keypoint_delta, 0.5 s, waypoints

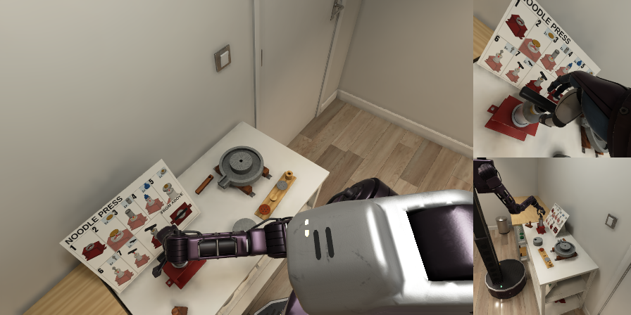R -269 872 303, -1 100 1, -66 -1 75, 46, tips 11 10 104, 22 69 105, 3 70 105, -8 36 50, -19 34 45. Base. Camera 1097, -5 80 59, 100 7 0

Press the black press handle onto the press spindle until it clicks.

R551444489469512487428475537t502479499i497520499m503519500r500498505l500499503 B500500500
